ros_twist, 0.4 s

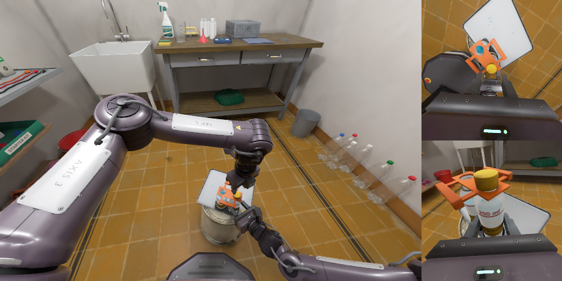R 405 -111 478, 80 46 -39, 50 -87 0, 50. L 406 -112 630, 0 0 -100, 50 -86 0, 42. Base. Camera 136 -2 1149, 72 0 -69, 0 -100 0

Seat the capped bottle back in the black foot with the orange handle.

right_twist: {linear: {x: 0.001, y: 0.000, z: -0.024}, angular: {x: 0.00, y: 0.00, z: 0.02}}
right_gripper: {position: 0.046}
left_twist: {linear: {x: 0.000, y: 0.000, z: 0.000}, angular: {x: 0.00, y: 0.00, z: 0.00}}
left_gripper: {position: 0.042}
cmd_vel: {linear: {x: 0.000, y: 0.000}, angular: {z: 0.000}}
